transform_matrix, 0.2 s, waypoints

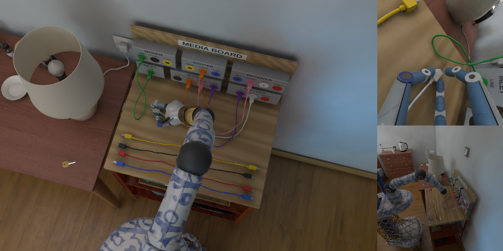R 645 86 806, 28 73 -63, 92 -2 38, 23, tips 0 -20 147, 17 10 147, -17 10 147. Base. Camera 92 -105 2248, 33 4 -94, 12 -99 0
matrix: -0.264 0.924 0.276 0.645 0.686 -0.021 0.728 0.086 0.678 0.381 -0.628 0.806; gripper: 0.023; thumb: 0.000 -0.020 0.147; index: 0.017 0.010 0.147; middle: -0.017 0.010 0.147
base: 0.000 0.000 0.000

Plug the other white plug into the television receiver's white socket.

matrix: -0.264 0.924 0.277 0.645 0.686 -0.022 0.727 0.087 0.678 0.382 -0.628 0.800; gripper: 0.024; thumb: 0.000 -0.019 0.147; index: 0.017 0.009 0.147
